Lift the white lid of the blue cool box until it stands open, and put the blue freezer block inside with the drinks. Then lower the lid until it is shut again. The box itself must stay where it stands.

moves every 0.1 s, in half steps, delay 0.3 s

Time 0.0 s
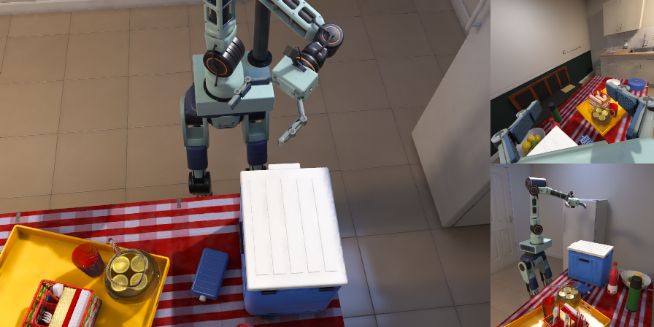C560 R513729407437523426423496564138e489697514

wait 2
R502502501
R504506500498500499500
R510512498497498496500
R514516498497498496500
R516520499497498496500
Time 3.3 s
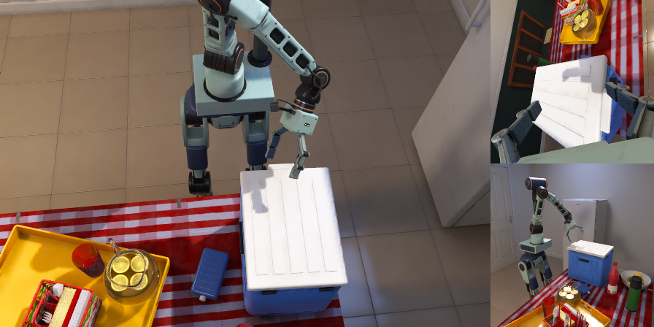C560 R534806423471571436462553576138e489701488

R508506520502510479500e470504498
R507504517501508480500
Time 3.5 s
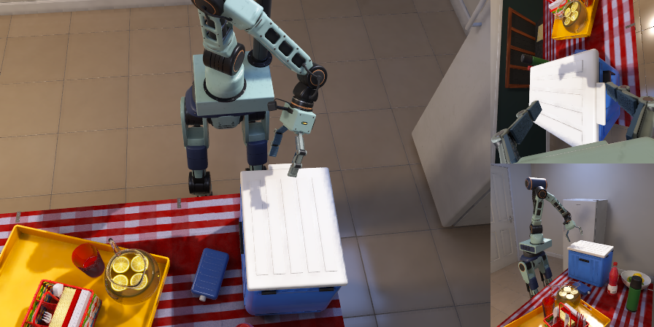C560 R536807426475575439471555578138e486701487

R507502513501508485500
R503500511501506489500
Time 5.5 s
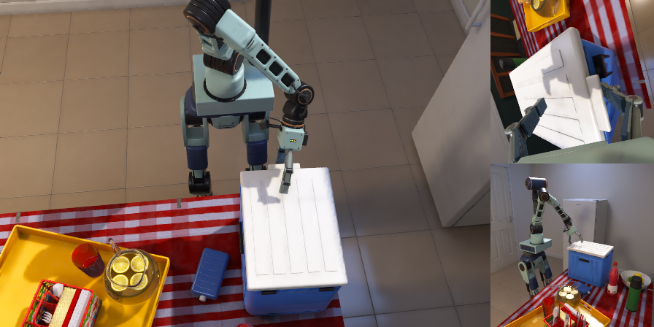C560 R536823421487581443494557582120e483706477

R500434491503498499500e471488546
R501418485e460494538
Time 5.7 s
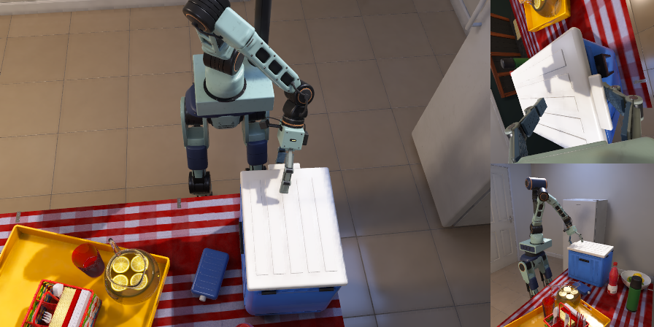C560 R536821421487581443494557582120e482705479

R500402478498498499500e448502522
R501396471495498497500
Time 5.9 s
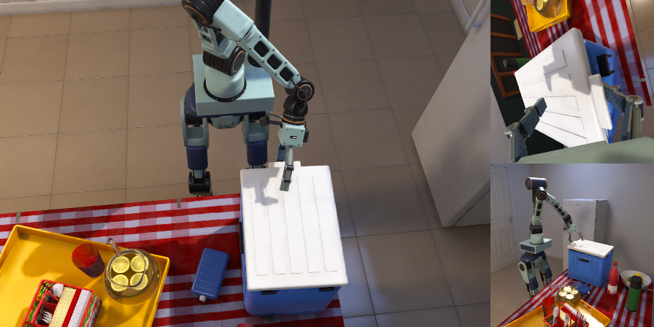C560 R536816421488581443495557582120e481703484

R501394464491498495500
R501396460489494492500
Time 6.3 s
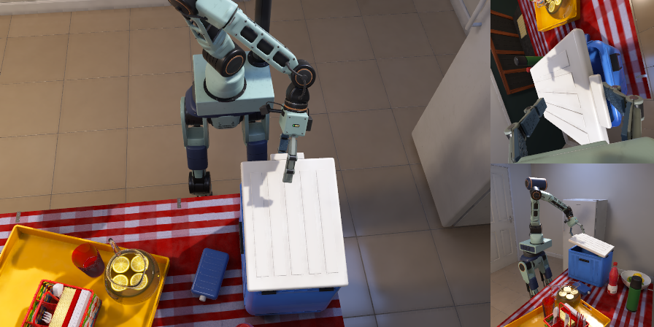C560 R537796417490581442494557582121e470703489

R501396442483486484500
R499404436482482482500
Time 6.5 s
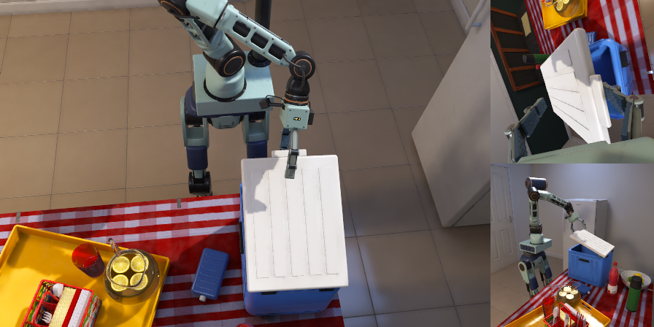C560 R537785413493579440494560580121e464705488

R494406429481478476500
R487414421478478468500
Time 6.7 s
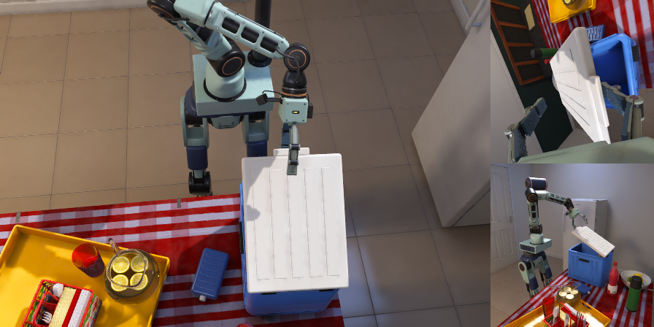C560 R537773408500577436495564577121e457708488

R477426414478478464500
R470438407484482458500
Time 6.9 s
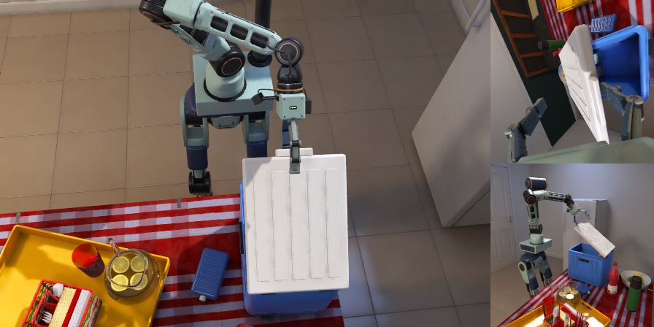C560 R537763402509573432495568573121e451711486

R463450402489486451500
R462464401496488448500
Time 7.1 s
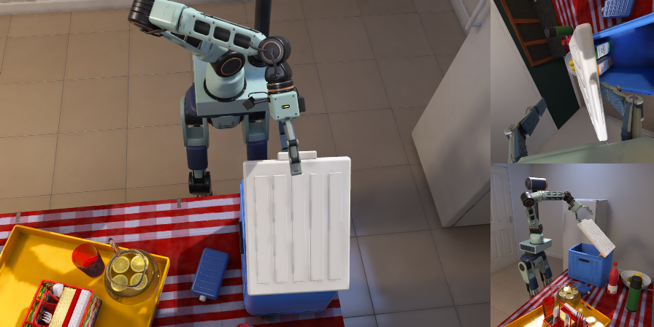C560 R536754394522566429497574568121e443717484

R463474399502488445500
R465486403508492446500e472616429
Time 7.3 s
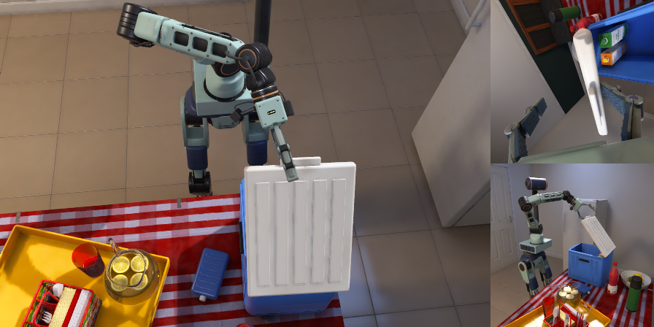C560 R533747385537558427504577564120e435725480

R470492403514494447500
R478498407520494449500
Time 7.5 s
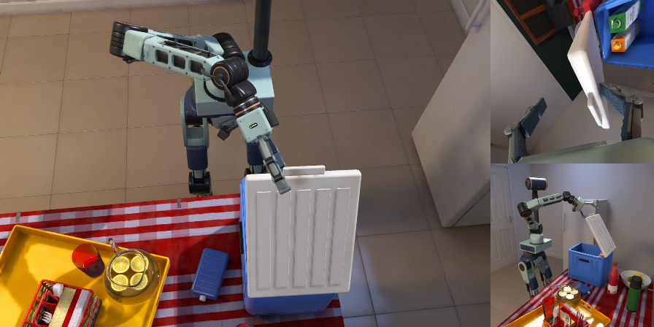C560 R530742374551549429516576563120e428736475

R483500408521494450500
R489504404526494455500
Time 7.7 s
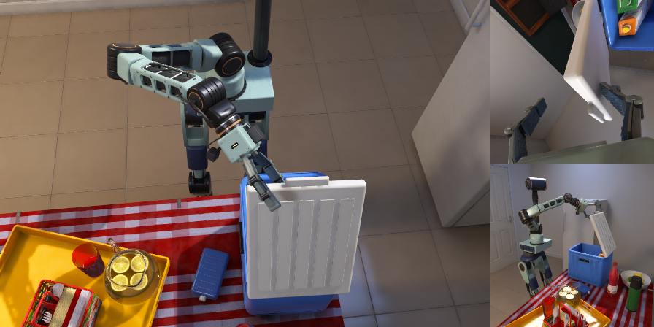C560 R526740364562540433529569567120e425748467

R496504408529494461500e568548423
R503506416528496467500
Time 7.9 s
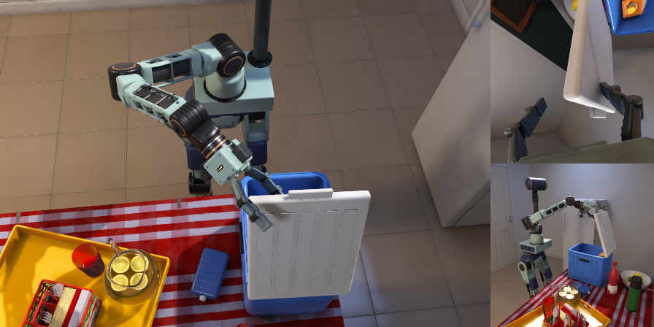C560 R524740354571533437538557573120e426758459

R502508427525498475500
R500508444517500484500
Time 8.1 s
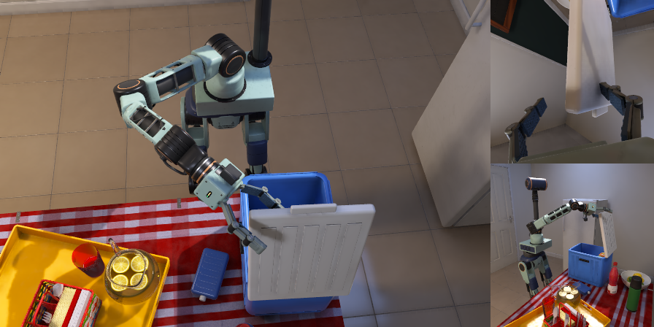C560 R522741344578526443545541579120e432766451

R499506454513504489500
R500504466511506492500
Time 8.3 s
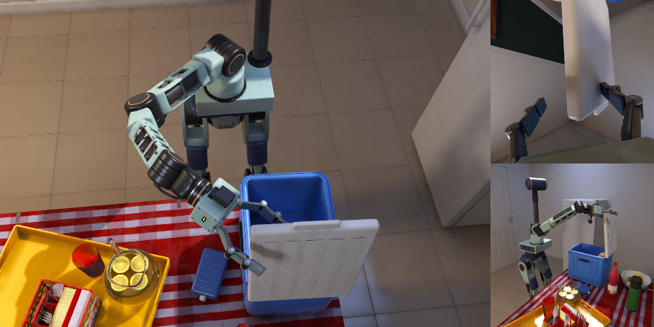C560 R523741334582523448547526585120e440769443

R500504475507504495500
R500502487504502497500
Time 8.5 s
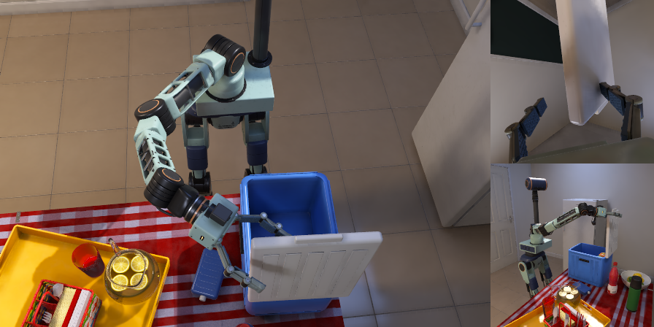C560 R523743328584521450547516587120e447769438

hold
hold
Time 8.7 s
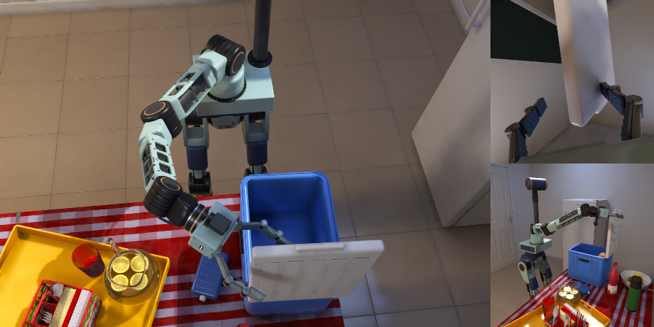C560 R523743324584521450549511587120e451768436

hold
R474494516498498504500
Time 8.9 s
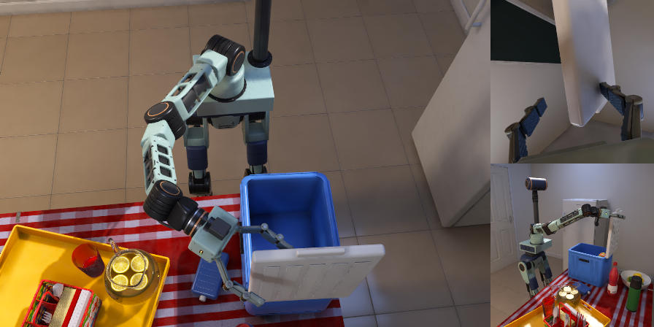C560 R523744322584521450549509587120e453768436

R446490535498496508500
R421492551495490513500
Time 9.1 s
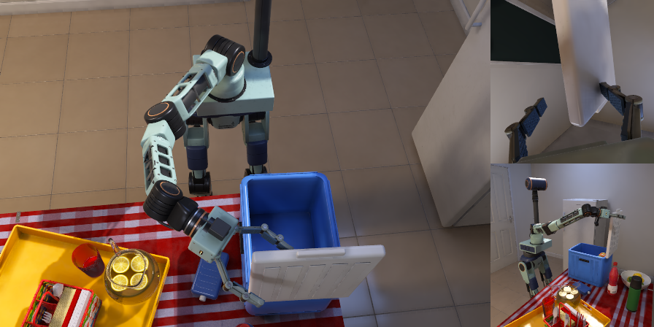C560 R523744322584521450549509586120e453768436

R418508557492484519500
R428538555490476528500
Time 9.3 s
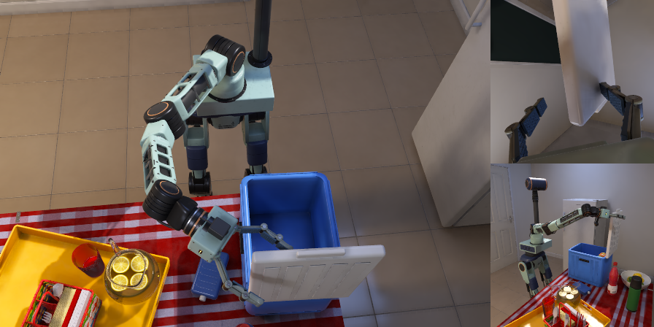C560 R521743323584521450549510587120e452767436

R441562553488470536500e495496504
R454580548487466543500e505498498
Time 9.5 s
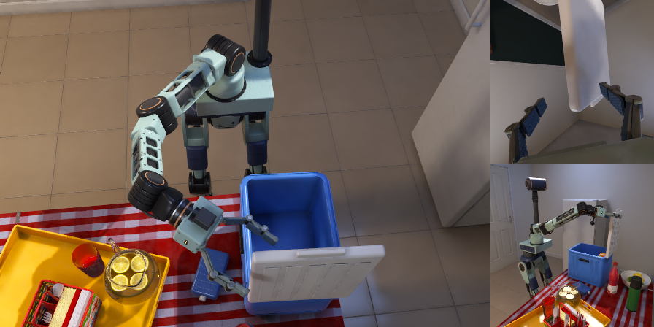C560 R513742329584524452546514588120e446766440

R462590543487466543500e506496497
R464592542487466543500e503496499
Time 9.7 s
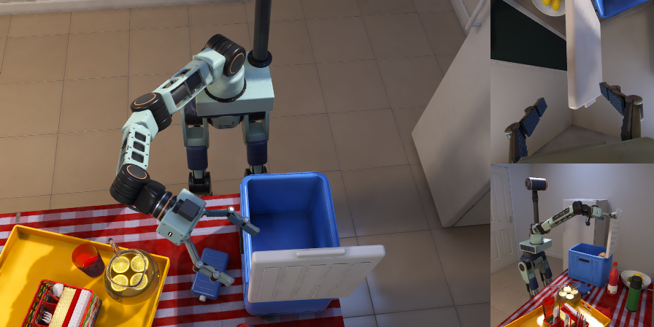C560 R505746335585531457537521590120e443765442

R463590541487468543500e497500501
R464588542487468543500e489504503
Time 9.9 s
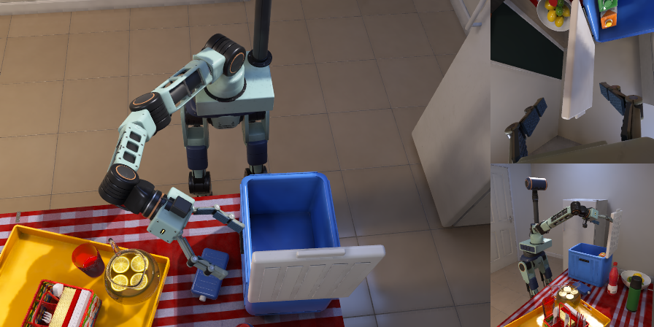C560 R499754340584541465523531592120e443765442

R463588540487468543500
R463588540487468543500
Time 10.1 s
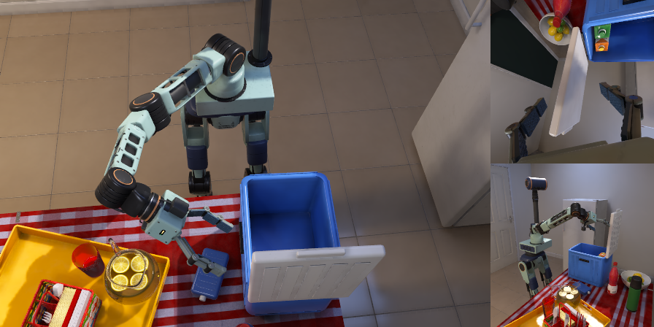C560 R495764344581552473506539592120e442766442

R463590541487468543500
R463588541487468543500e470516518
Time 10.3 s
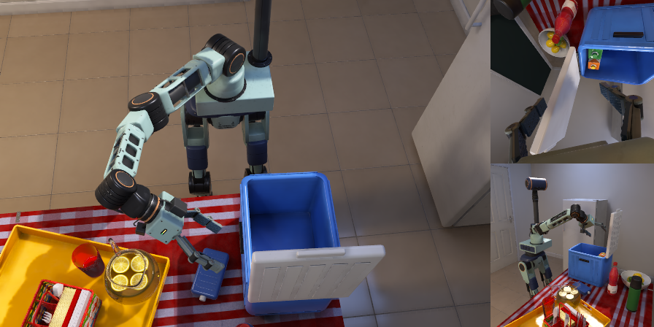C560 R491774349575563479488543589120e441767443

R462590539487468543500
R464592538487468543500
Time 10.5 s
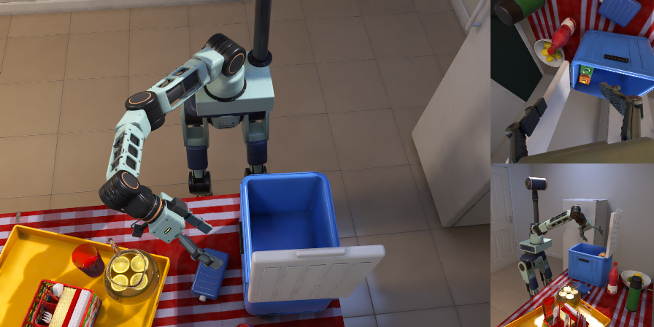C560 R487783353566573483471545584120e438768445

R465594536487468543500e466516530
R470598532488470541500e470526523
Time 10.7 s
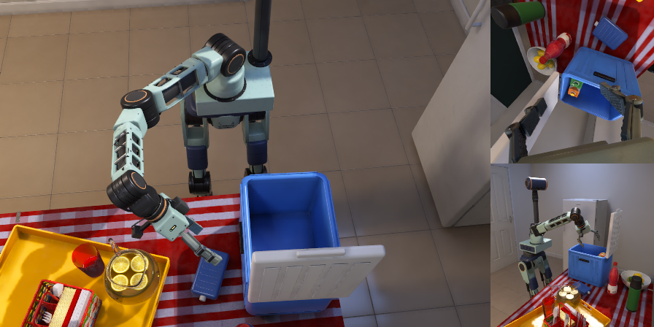C560 R483793358556582486454544577120e434770447

R477604526489470537500e475526521
R484608521489472535500e480524517
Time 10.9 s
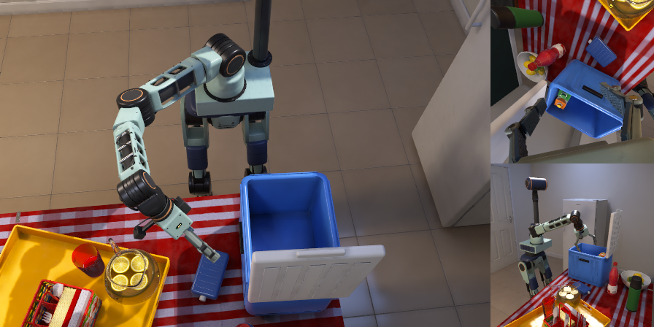C560 R479803362544589487439540568120e430771450

R490608515490476531500e484532514
R498608508490480528500e490534506
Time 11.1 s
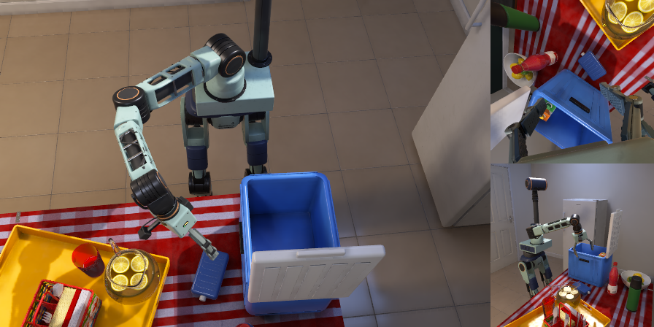C560 R476813365531594487426533558120e426774453

R504608502491482525500e499532497
R506608501492482523500e504536493
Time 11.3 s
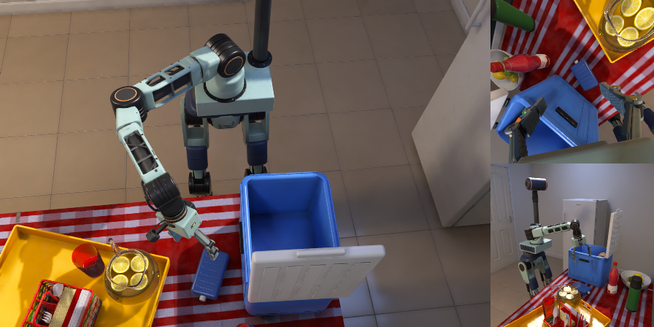C560 R474825368520597485416525549120e424777455

R509606500492482523500e504536493
R511608501492484520500
